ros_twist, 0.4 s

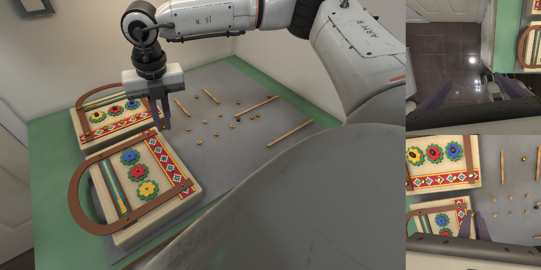R 487 -222 101, 1 0 -100, -40 -92 0, 13. L 380 300 247, 0 0 -100, 0 -100 0, 128. Base. Head -41 48. Camera 129 -52 486, 50 -44 -75, -66 -75 0

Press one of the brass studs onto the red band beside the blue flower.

right_twist: {linear: {x: -0.047, y: 0.103, z: -0.015}, angular: {x: 0.00, y: 0.00, z: 0.00}}
right_gripper: {position: 0.000}
left_twist: {linear: {x: 0.000, y: 0.000, z: 0.000}, angular: {x: 0.00, y: 0.00, z: 0.00}}
left_gripper: {position: 0.128}
cmd_vel: {linear: {x: 0.000, y: 0.000}, angular: {z: 0.000}}
head: {pan: 0.00, tilt: 0.00}
